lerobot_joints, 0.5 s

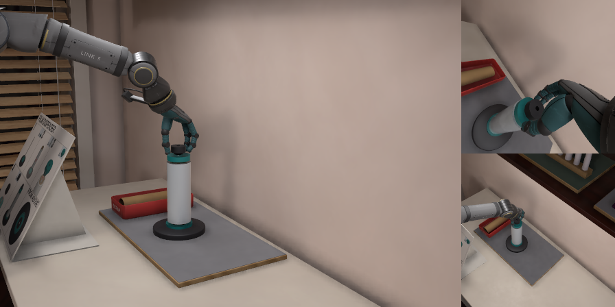R joints -1 41 -12 70 30 38 -36, 653 -19 982, -2 -1 -100, 98 22 -2, 44, tips 13 10 104, 18 68 105, 3 67 105. Torso joints 554. Base. Camera 148 -1105 1241, 50 84 -22, 86 -51 1
{"j1.pos": -1.4, "j2.pos": 41.5, "j3.pos": -11.8, "j4.pos": 69.7, "j5.pos": 29.7, "j6.pos": 38.0, "j7.pos": -36.5, "grip.pos": 55, "thumb_x.pos": 12.9, "thumb_y.pos": 10.4, "thumb_z.pos": 104.4, "index_x.pos": 17.9, "index_y.pos": 67.7, "index_z.pos": 105.5, "middle_x.pos": 3.3, "middle_y.pos": 67.3, "middle_z.pos": 105.2, "t1.pos": 554.0, "forward.pos": 0.0, "left.pos": 0.0, "turn_left.pos": 0.0}

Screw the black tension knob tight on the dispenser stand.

{"j1.pos": 13.3, "j2.pos": 59.7, "j3.pos": 4.5, "j4.pos": 37.2, "j5.pos": 31.3, "j6.pos": 69.6, "j7.pos": -73.3, "grip.pos": 19, "thumb_x.pos": 12.9, "thumb_y.pos": 23.9, "thumb_z.pos": 104.5, "index_x.pos": 17.7, "index_y.pos": 54.7, "index_z.pos": 105.5, "middle_x.pos": 3.3, "middle_y.pos": 54.3, "middle_z.pos": 105.2, "t1.pos": 554.1, "forward.pos": 0.0, "left.pos": 0.1, "turn_left.pos": 0.0}
